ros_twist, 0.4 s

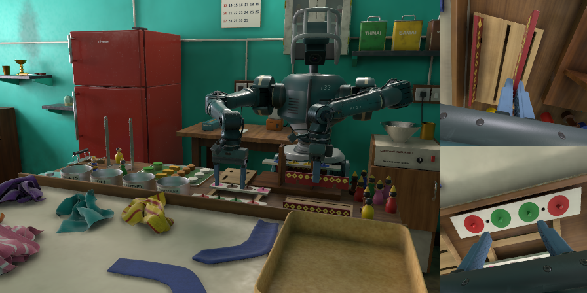R 605 -192 80, 0 0 -100, -1 -100 0, 77. L 532 78 106, 1 0 -100, -100 1 -1, 5. Base. Camera 1738 170 475, -92 -32 -22, -33 94 1

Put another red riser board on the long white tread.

right_twist: {linear: {x: 0.000, y: 0.000, z: 0.000}, angular: {x: 0.00, y: 0.00, z: 0.00}}
right_gripper: {position: 0.077}
left_twist: {linear: {x: -0.156, y: -0.051, z: 0.181}, angular: {x: 0.00, y: 0.00, z: 0.00}}
left_gripper: {position: 0.000}
cmd_vel: {linear: {x: 0.000, y: 0.000}, angular: {z: 0.000}}
